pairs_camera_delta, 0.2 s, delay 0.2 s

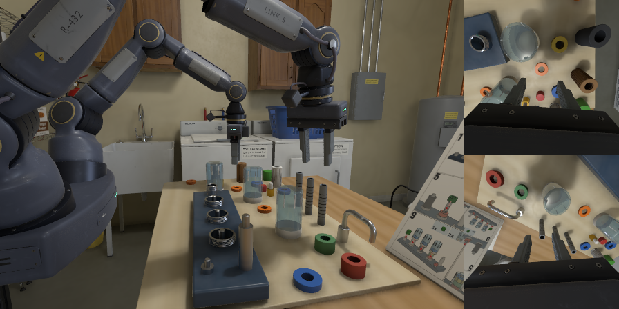R 185 8 529, 13 94 32, -75 -12 65, 38. L 13 16 835, 0 99 17, 12 -17 98, 57. Base. Camera 280, 0 -99 -17

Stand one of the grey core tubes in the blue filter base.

R: position x=+35 y=+31 z=+43 rotation rx=-2.0 ry=-0.3 rz=+1.6 | L: position x=+3 y=+68 z=+10 rotation rx=+0.1 ry=-0.6 rz=+0.0 | base forward=+0 left=+0 turn_left=+0.0
